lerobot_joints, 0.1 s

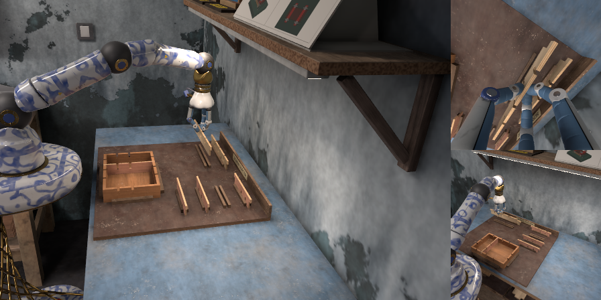R joints -8 59 22 48 -19 77 24, 657 179 115, -1 0 -100, 100 0 -1, 1, tips 0 -12 146, 6 4 144, -3 4 145. Torso joints 566. Base. Camera 359 -1172 666, 26 87 -42, 96 -26 6
{"j1.pos": -8.0, "j2.pos": 59.0, "j3.pos": 21.6, "j4.pos": 47.5, "j5.pos": -18.6, "j6.pos": 76.7, "j7.pos": 24.3, "grip.pos": 0, "thumb_x.pos": 0.0, "thumb_y.pos": -11.6, "thumb_z.pos": 146.0, "index_x.pos": 6.5, "index_y.pos": 4.2, "index_z.pos": 144.1, "middle_x.pos": -3.4, "middle_y.pos": 4.3, "middle_z.pos": 144.9, "t1.pos": 566.3, "forward.pos": 0.0, "left.pos": 0.0, "turn_left.pos": 0.0}

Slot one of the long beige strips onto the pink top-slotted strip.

{"j1.pos": -1.9, "j2.pos": 47.9, "j3.pos": 25.3, "j4.pos": 67.5, "j5.pos": -18.7, "j6.pos": 69.3, "j7.pos": 26.6, "grip.pos": 18, "thumb_x.pos": 0.0, "thumb_y.pos": 13.9, "thumb_z.pos": 129.1, "index_x.pos": -20.2, "index_y.pos": -11.5, "index_z.pos": 120.4, "middle_x.pos": 23.4, "middle_y.pos": -13.2, "middle_z.pos": 119.1, "t1.pos": 566.6, "forward.pos": -0.2, "left.pos": 0.0, "turn_left.pos": 0.0}
